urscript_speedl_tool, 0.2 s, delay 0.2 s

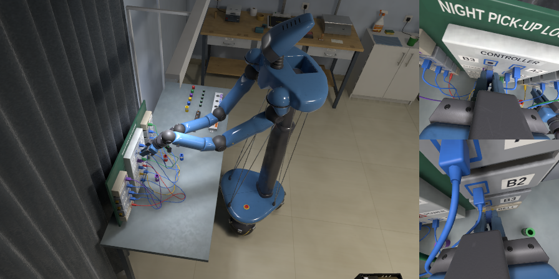R -291 1540 1472, -71 70 10, 13 0 99, 15. L -323 1350 1212, -69 71 9, 13 0 99, 15. Base. Camera 1686, 3 71 70, 100 -5 0

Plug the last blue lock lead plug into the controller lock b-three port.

speedl(in_tool([0.016, -0.002, 0.016, 0.00, 0.00, 0.00]), a=5) # right
rq_move(255) # right
speedl(in_tool([0.016, 0.001, 0.017, 0.00, 0.00, 0.00]), a=5) # left
rq_move(255) # left
set_base([0.000, 0.000, 0.00])
